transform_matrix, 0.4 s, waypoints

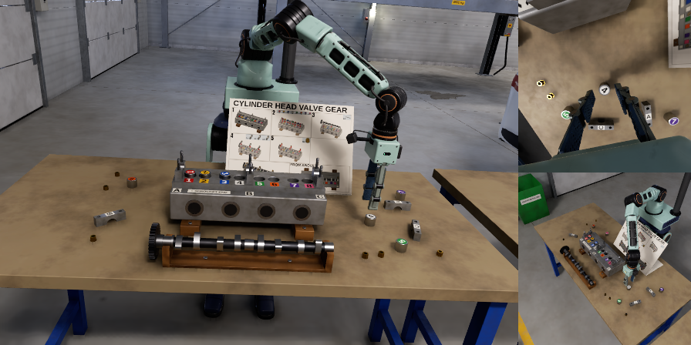R 557 328 885, -1 -1 -100, -100 0 1, 48. Base. Camera 1583 -66 1387, -92 7 -39, 4 100 7
matrix: -0.004 -1.000 -0.010 0.557 -1.000 0.004 -0.008 0.328 0.008 0.010 -1.000 0.885; gripper: 0.048
base: 0.000 0.000 0.000

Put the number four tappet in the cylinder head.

matrix: -0.003 -1.000 -0.002 0.559 -1.000 0.003 -0.001 0.339 0.001 0.002 -1.000 0.851
